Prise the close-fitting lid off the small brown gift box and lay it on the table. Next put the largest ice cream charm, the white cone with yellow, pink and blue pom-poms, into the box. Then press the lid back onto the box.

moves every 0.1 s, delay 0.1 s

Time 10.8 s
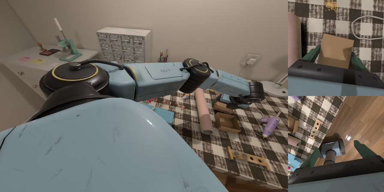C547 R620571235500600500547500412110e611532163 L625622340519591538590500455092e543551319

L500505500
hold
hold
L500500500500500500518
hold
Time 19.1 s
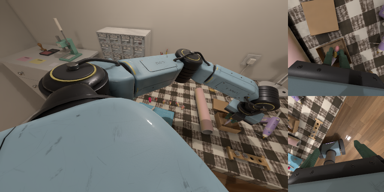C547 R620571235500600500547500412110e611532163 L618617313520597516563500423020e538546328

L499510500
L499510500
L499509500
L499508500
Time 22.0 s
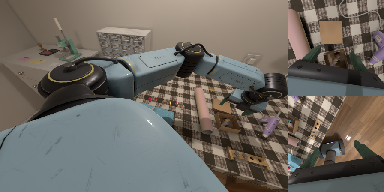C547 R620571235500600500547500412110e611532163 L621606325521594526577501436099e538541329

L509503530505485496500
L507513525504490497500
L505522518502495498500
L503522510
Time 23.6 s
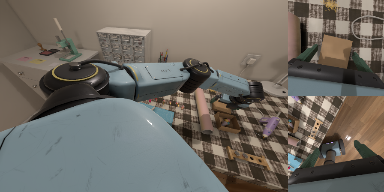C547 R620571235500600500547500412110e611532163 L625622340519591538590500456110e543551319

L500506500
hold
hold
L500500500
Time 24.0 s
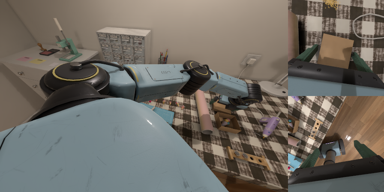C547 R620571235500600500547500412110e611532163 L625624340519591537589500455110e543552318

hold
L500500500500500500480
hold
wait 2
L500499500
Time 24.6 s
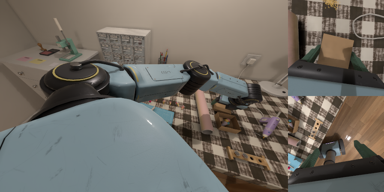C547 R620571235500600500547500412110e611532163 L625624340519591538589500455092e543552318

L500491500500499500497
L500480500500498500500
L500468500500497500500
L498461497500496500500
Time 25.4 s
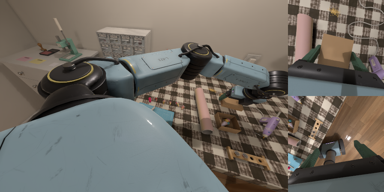C547 R620571235500600500547500412110e611532163 L622603332516590540593499464092e542540324

L485507458500495501500
L487506463500496500500
L491505473500497500500
L494504482
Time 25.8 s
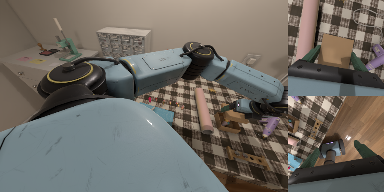C547 R620571235500600500547500412110e611532163 L616605314513590541595500470092e542540323

L497502491499499501500
hold
L500500500
hold
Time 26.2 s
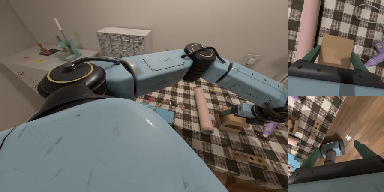C547 R620571235500600500547500412110e611532163 L615606311512591540596500471092e543540322

L500501501
L499507502497500498500
L499513503494500496500
L499514503494500497500
L499513502496500498500
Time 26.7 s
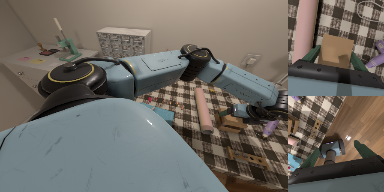C547 R620571235500600500547500412110e611532163 L615609312515592535596495471092e541542324

L499510500
L500507500
L502504497
L503502495
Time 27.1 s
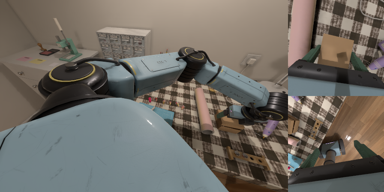C547 R620571235500600500547500412110e611532163 L615613312516593533596493472092e540544326

L502501496
L501502498
L501505499
L500507500
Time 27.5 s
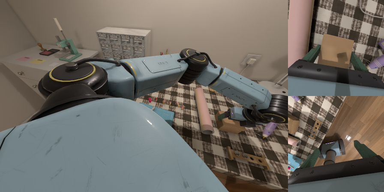C547 R620571235500600500547500412110e611532163 L615614311516593533596493472092e541545324

L500507500503500502500
L500507500505500503500
L500507499505500503500
L500506500505500502500
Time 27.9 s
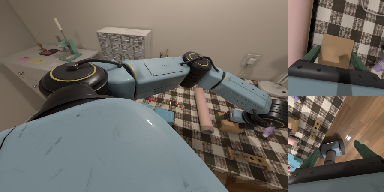C547 R620571235500600500547500412110e611532163 L615617311513592537596498471092e543547321

L500504500
hold
hold
L500503500500500500518
hold
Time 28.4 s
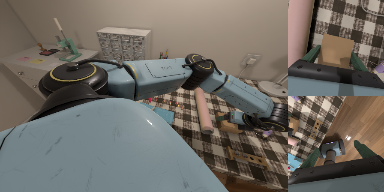C547 R620571235500600500547500412110e611532163 L615618311512591541596500471092e544547319

hold
hold
L500495500
L500487500
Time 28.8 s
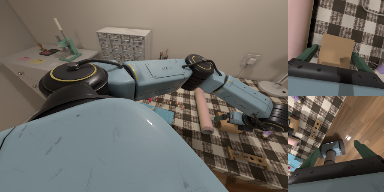C547 R620571235500600500547500412110e611532163 L615619311512590541596500471110e544548319

L500477500
L500468499
L499462496
L498458493
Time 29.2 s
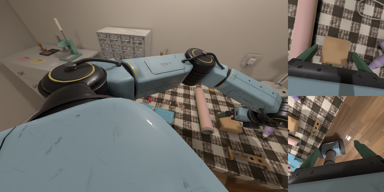C547 R620571235500600500547500412110e611532163 L615612310512590541596500471110e544542321

L498458492
L498462492
L498470493
L499478495
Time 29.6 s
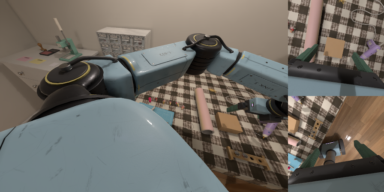C547 R620571235500600500547500412110e611532163 L614591307513590541596500471110e543533322

L499488497
L500495498
hold
hold
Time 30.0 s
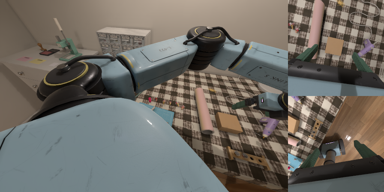C547 R620571235500600500547500412110e611532163 L614585306512590541596500471110e543529322

hold
hold
hold
hold
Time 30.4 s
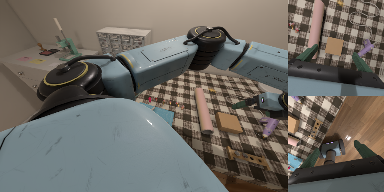C547 R620571235500600500547500412110e611532163 L614585306512590541596500471110e543529321

hold
hold
hold
hold
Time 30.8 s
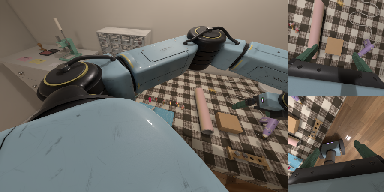C547 R620571235500600500547500412110e611532163 L614585306512590541596500471110e543529321

done
